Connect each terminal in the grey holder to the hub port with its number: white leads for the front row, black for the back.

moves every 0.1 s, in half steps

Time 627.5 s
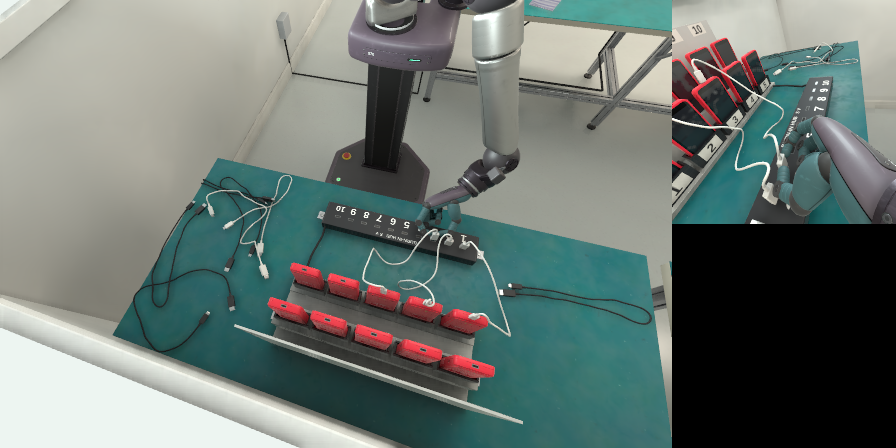C563 R549676329485564424403504522004t516533606i521558608m507545562r490543555l478542551e557567394

Rt500512494i500486492
Rt501514493i499485491
Rt502516492i501483489
Rt503517490i503481486
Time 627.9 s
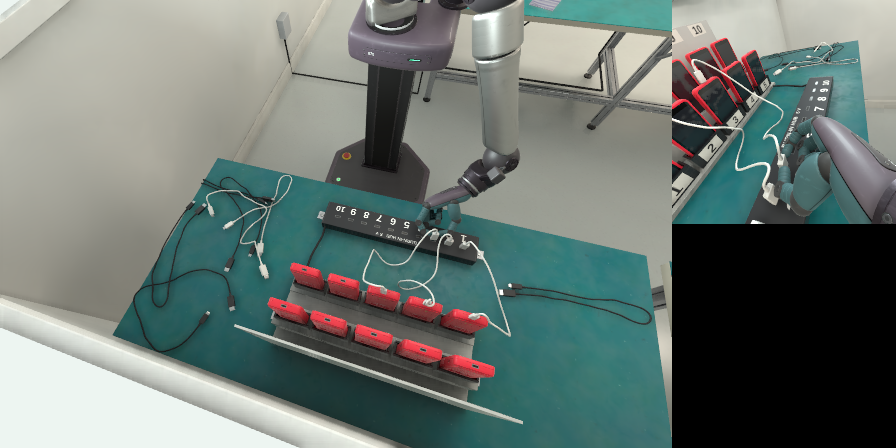C563 R549676329485564424403504522004t514533607i519559609m507545562r490543555l478542551e557567394

hold
hold
hold
hold
R502500501
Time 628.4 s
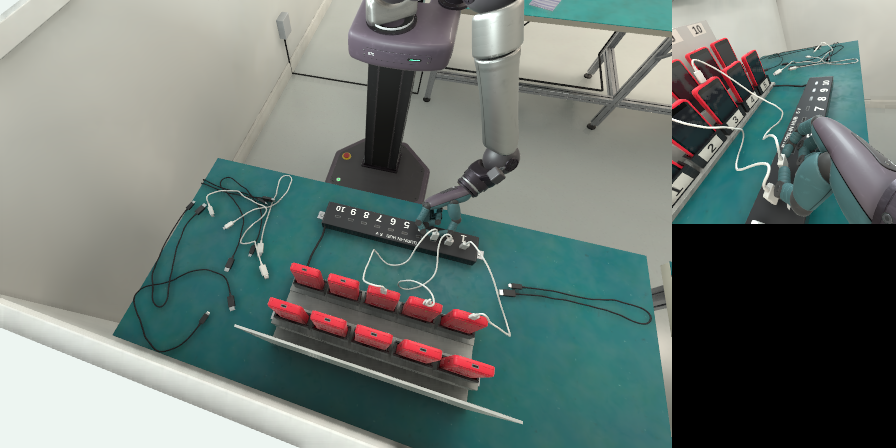C563 R549676329485564424403504522004t514533607i519559609m507545562r490543555l478542551e557567394

R503500500500498500500
R501500498500492500500
R498500499500484500500
R496500499500482500500
